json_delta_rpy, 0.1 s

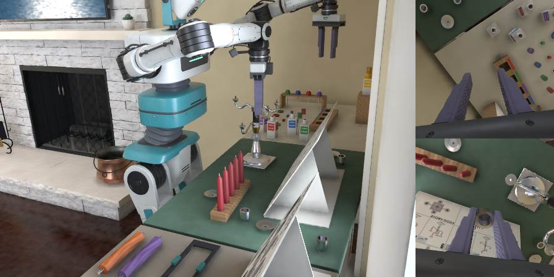R 402 -39 1048, -1 0 -100, -26 97 0, 29. L 520 481 1160, 0 0 -100, -92 39 0, 46. Base. Camera 857 -1291 1426, -44 83 -34, 89 45 -5

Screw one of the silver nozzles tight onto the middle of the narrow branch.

{"right": {"position": {"x": -7.4, "y": 22.9, "z": 4.2}, "rotation": {"roll": 0.1, "pitch": 0.1, "yaw": 2.3}, "grip": 0.14}}
